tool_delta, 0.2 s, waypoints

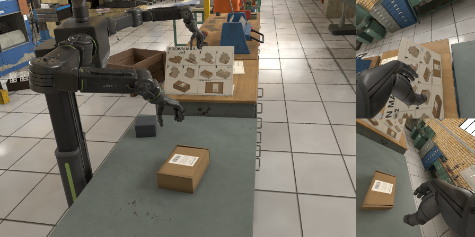R -66 546 1136, 0 100 0, 80 0 60, 53, tips 13 7 104, 18 72 106, 4 72 105, -11 73 102, -23 74 92. L 70 504 2023, -25 95 -17, -85 -30 -44, 44, tips 13 -11 104, 18 -68 105, 3 -67 105, -10 -68 102, -23 -69 92. Base. Camera 900, -3 43 90, 100 6 0

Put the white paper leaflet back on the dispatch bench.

R500500500500500502501t500501500i500500500m500500500r500500500 L452476472502525470499t500500500i500501500m500500500r500500500l500499500 B500500500
